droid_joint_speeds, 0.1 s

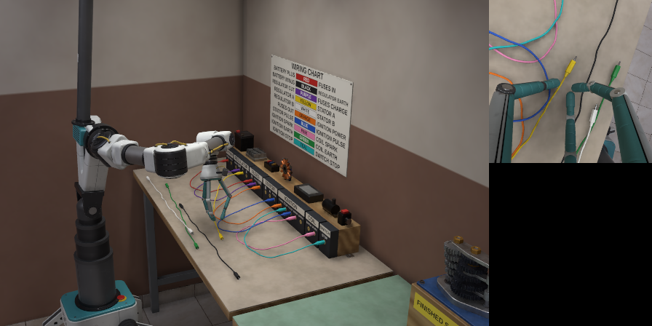R joints 134 76 -128 120 -96 101 53, 383 -420 67, -8 -34 -94, -97 22 0, 17, tips 0 -27 200, 8 4 199, -7 4 199. Torso joints 264. Base. Camera -430 -2183 997, 44 83 -34, 88 -47 0

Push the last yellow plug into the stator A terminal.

[0.00, 0.00, 0.00, 0.00, 0.00, 0.00, 0.00, 0.91, 0.000, 0.000, 0.000, 0.000, 0.000, 0.000, 0.000, 0.000, 0.000, 0.000, 0.000, 0.000, 0.00]
